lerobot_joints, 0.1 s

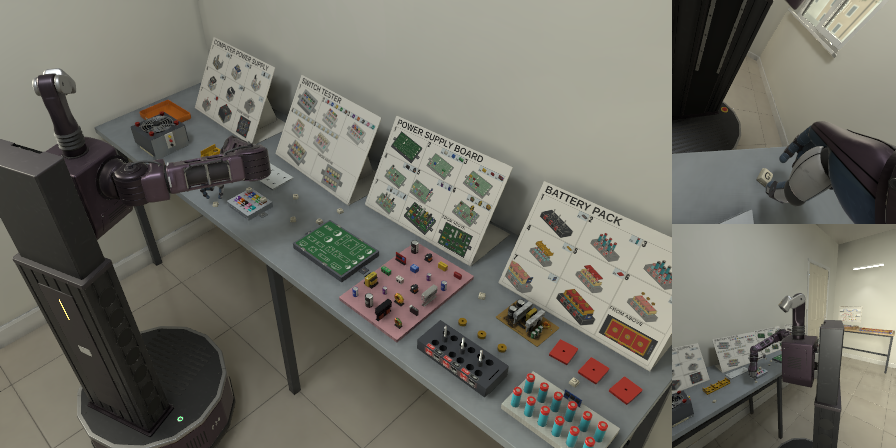R joints 88 50 -109 105 123 -56 -78, 396 -113 39, -1 2 -100, -42 91 2, 15, tips 12 20 105, 12 59 105, 5 36 62, -8 33 56, -18 32 50. Torso joints 590. Base. Camera -810 -1262 1210, 67 39 -64, 46 -89 -6
{"j1.pos": 88.5, "j2.pos": 50.5, "j3.pos": -109.4, "j4.pos": 104.9, "j5.pos": 123.3, "j6.pos": -55.9, "j7.pos": -77.8, "grip.pos": 19, "thumb_x.pos": 12.2, "thumb_y.pos": 19.9, "thumb_z.pos": 104.7, "index_x.pos": 12.5, "index_y.pos": 59.4, "index_z.pos": 105.3, "middle_x.pos": 5.4, "middle_y.pos": 36.4, "middle_z.pos": 62.0, "ring_x.pos": -7.8, "ring_y.pos": 33.5, "ring_z.pos": 55.6, "little_x.pos": -18.0, "little_y.pos": 32.5, "little_z.pos": 50.0, "t1.pos": 590.2, "forward.pos": 0.0, "left.pos": 0.0, "turn_left.pos": 0.0}

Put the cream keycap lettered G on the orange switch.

{"j1.pos": 86.8, "j2.pos": 50.1, "j3.pos": -109.4, "j4.pos": 103.9, "j5.pos": 122.8, "j6.pos": -55.4, "j7.pos": -79.2, "grip.pos": 19, "thumb_x.pos": 12.4, "thumb_y.pos": 20.0, "thumb_z.pos": 104.7, "index_x.pos": 12.2, "index_y.pos": 59.0, "index_z.pos": 105.5, "middle_x.pos": 5.3, "middle_y.pos": 36.5, "middle_z.pos": 61.5, "ring_x.pos": -7.9, "ring_y.pos": 33.4, "ring_z.pos": 55.6, "little_x.pos": -17.8, "little_y.pos": 32.5, "little_z.pos": 50.0, "t1.pos": 590.2, "forward.pos": -0.1, "left.pos": 0.1, "turn_left.pos": 0.0}
